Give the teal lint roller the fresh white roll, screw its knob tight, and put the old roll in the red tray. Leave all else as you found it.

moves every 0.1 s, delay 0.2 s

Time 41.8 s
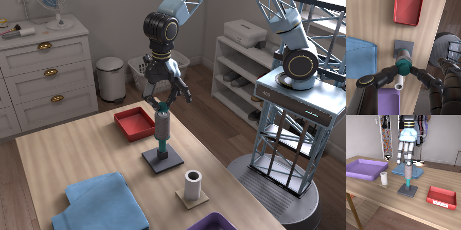C536 R494655486500600500582500557027t500476675i530594676m500527679r470597676e567539563

R502487501500507500500
R506479504500512500500
R513474508501516499500
R525477515501517499500
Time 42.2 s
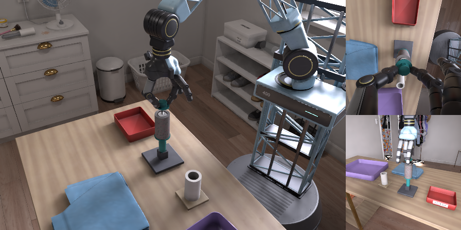C536 R496650487500600500588500548027t500476675i530594676m500527679r470597676e571536563

R534486521500517499500e544478502
R538500523500517499500e542481501
R535515522501517499500
R527530516501517499500t500512496m500474489r500499500
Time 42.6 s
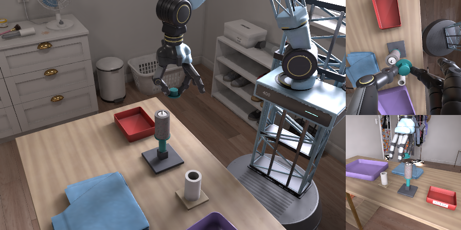C536 R509644495501600500597499524027t500476675i530594676m500527679r470597676e589527562

R520540512500518498500
R513545509500517498500
R510546507500517499500
R508547504500517500500
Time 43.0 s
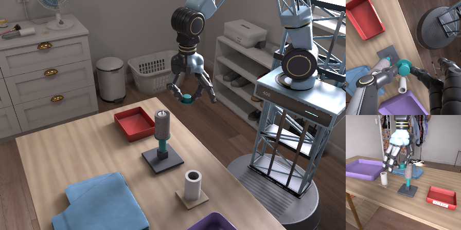C536 R518660501503600500600497498027t500476675i530594676m500526679r470595676e590526561

R506547503500517500500
R504548503500517499500
R504547503500517499500
R503547502500517500500
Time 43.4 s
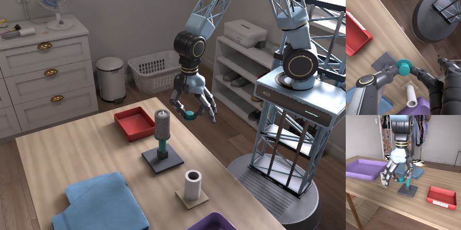C536 R521681502504600499596496472027t500476675i530594676m500526679r470596676e579532559

R503547501500517500500
R502548501500517500500
R501547501499517500500
R501539500499516500500
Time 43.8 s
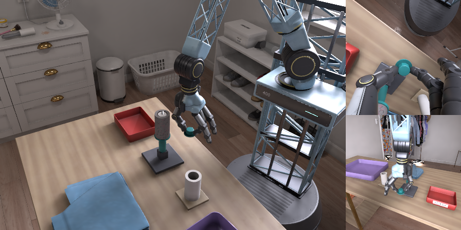C536 R522702503505600498585495448027t500476675i530594676m500526679r470596676e565540554

R501529501500515501500
R500519500500511501500
R500511500500507500500
R500507501500503500500
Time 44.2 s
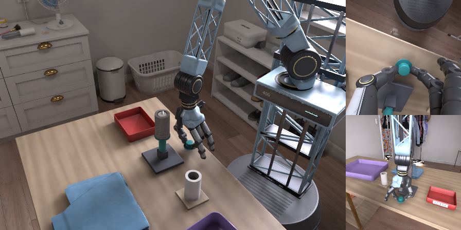C536 R522716503504600496572494431027t500476675i530594676m500526679r470596676e557546548

R500505500t500509497m500480492r500499500
Rt500503499m500493498
R500499500t500499500m500501500r500501500
Rr500501500
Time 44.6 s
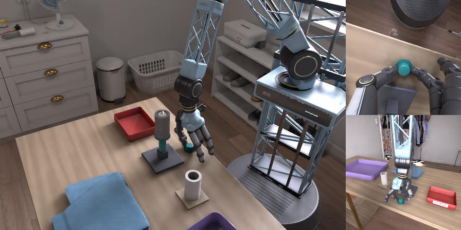C536 R522719503504600496570494429028t500476675i530594676m500527679r470595676e555547546

R500499500t500499500m500501500
Rt500499500m500501500
Rt500496500i500504498m500503500r500503498
Rt500492500i500512494m500506499r500512494
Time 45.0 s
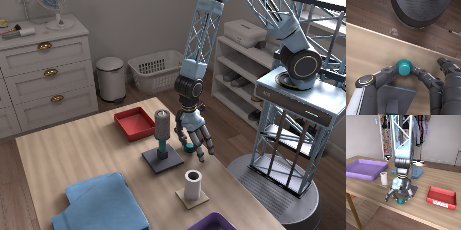C536 R522718503504600496570494429031t500474675i530594676m500528679r470596676e555547546

Rt500491501i500516491r500517490
Ri500521488m500503499r500516490
R500498500t500497501i500515491m500500499r500515489
R500491500500498500500t500496500i500511492m500502500r500513490
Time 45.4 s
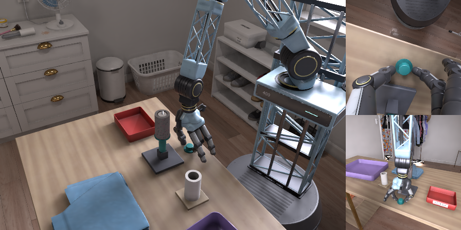C536 R522718503504600496570494429044t500467675i530610668m500534678r470611668e555547546

R500482500500496500500t500493500i500507494m500506500
R500472500500494501500t500490500i500506495m500510500r500506496
R500465500501493501500t500491500i500505496
R500458500501493500500r500501499
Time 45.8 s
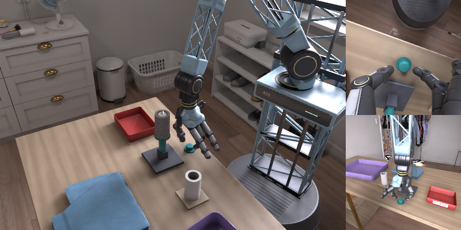C536 R522711503503600496574495433054t500461676i530622659m500538678r470624658e561543549

R499453499500493500500
R497451499500493500500r500501499
R497451498501493500500r500503497
R496451497501493500500r500504496
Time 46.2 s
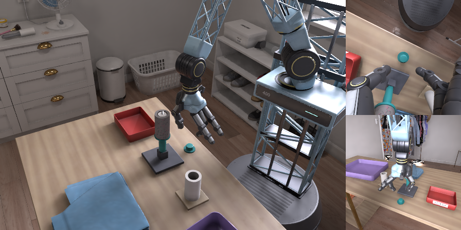C536 R521691503502600497581497441064t500455676i530625657m500543678r470622660e575534555

R494451496501493500500
R492452495500492500500
R489453493500492500500r500504496
R485455491500493500500
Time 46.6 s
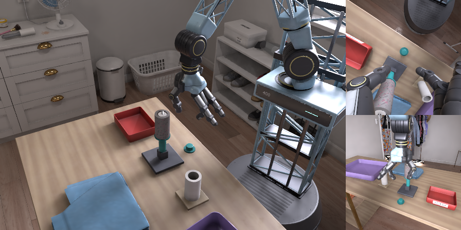C536 R519670501501600499587498451065t500455676i530625657m500543678r470622659e588527556

R479459488501493500500
R470471482501493500500e482507502
R463484478500493500500
R463496478500493500500
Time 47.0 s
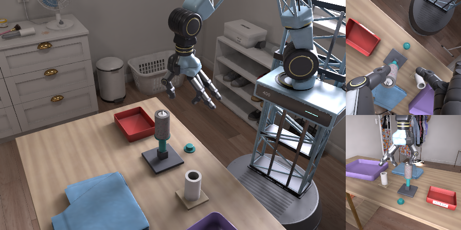C536 R510653496501600500592499461065t500455676i530625657m500543678r470622659e590526556

R469502481500493501500
R477505485500494501500
R484506490500495501500
R491507495500497501500
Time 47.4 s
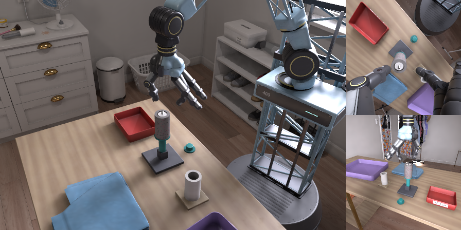C536 R497652488501600500595499470065t500455676i530625657m500543678r470622659e576533556

R497505498
hold
R500501500
R500500500500499500500
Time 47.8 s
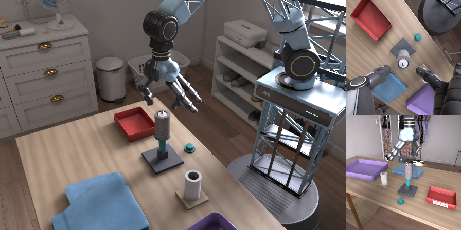C536 R495654486500600500596500473065t500455676i530625657m500543678r470622659e573535555

R500500500
hold
R500501500t500502500m500499500r500503497
R500507500t500501500
R500514500t500503500i500497502m500496500r500501499
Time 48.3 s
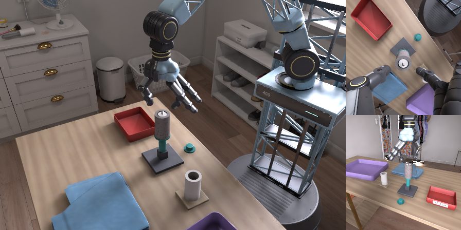C536 R495654486500600500597500474065t500455676i530625657m500543678r470622659e573535555

R500524500t500501500i500499500m500499500r500503497
R500530500t500504500i500501499m500496500
R500529501t500505500m500495500
R500524501
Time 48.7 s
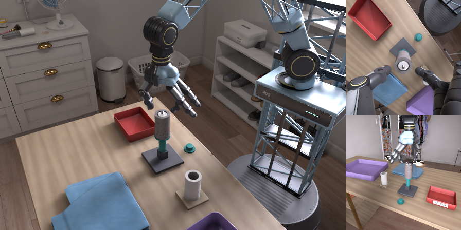C536 R495662486500600500596500474061t500457676i530623658m500541678r470621661e568538555

R501516500t500505500m500495500
R501510499t500505500m500495500
Rt500501500m500500501
Rt500502500i500497503m500497500r500503498
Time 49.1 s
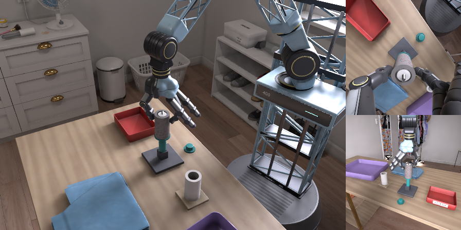C536 R495671486500600500596500474052t500461676i530625656m500536678r470620661e565540554

Ri500493506m500497499r500501499
R500501500t500503500m500495499r500499501
Rr500497503
Ri500496503r500496503
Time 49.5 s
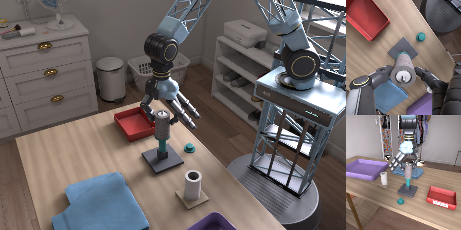C536 R495672486500600500596500474051t500462676i530621660m500536678r470621660e564540554

R500499500i500495504r500498502
R501497500r500498501
R501491500r500497502
R501483500
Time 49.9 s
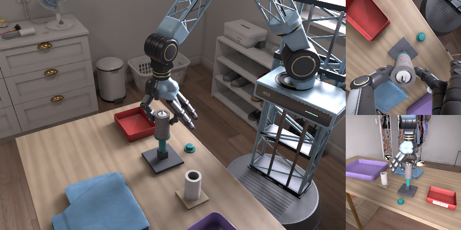C536 R495672486500600500596500474050t500462676i530616664m500535678r470618663e565540554

R500474500t500503499r500497502
R500464500
R500458500
R500456500
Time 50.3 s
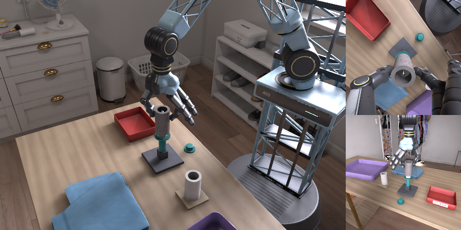C536 R495663486500600500597500474050t500462676i530614666m500535678r470614665e570536555

R500461499
R500469500
R500479500
R500489500
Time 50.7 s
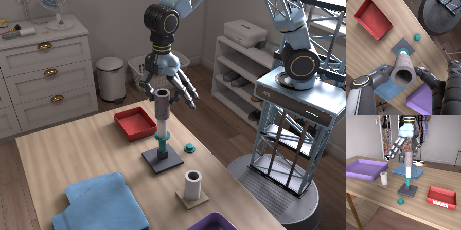C536 R495646486500600500597500474049t500462676i530614666m500535678r470614666e578532555

R499495500
hold
hold
hold
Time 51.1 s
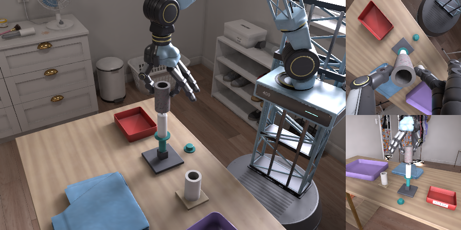C536 R495641486500600500597500474049t500462676i530614666m500535678r470614666e579531555

R499492501
R498483504
R493480512e505498507
R486485522e501500511
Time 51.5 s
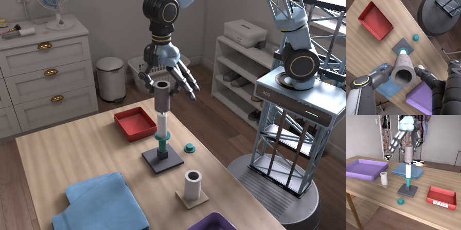C536 R494639487500600500597500474049t500462676i530614666m500535678r470614666e580531555

R479499532e495504513
R477513536
R476523537
R477527536
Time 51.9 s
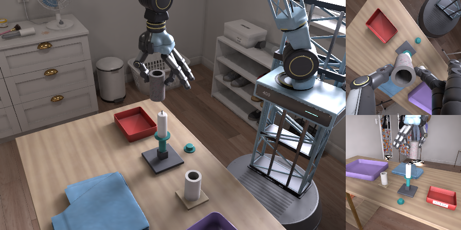C536 R488635497500600500597500474049t500462676i530614666m500535678r470614666e578532560

R478529534
R479530533
R480532532
R481533532
